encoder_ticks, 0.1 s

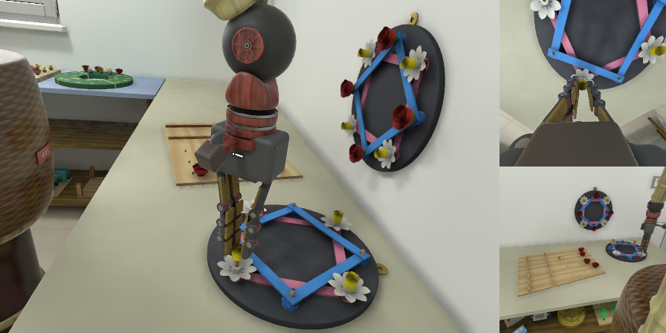R joints 28 36 33 77 0 33 -79, 583 -291 861, 0 -1 -100, 78 -62 0, 17. Torso joints 313. Base. Camera 513 -656 1161, 18 89 -42, 98 -15 10
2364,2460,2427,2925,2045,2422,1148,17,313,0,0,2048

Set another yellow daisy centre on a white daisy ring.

2364,2470,2429,2919,2045,2416,1148,13,313,0,0,2048
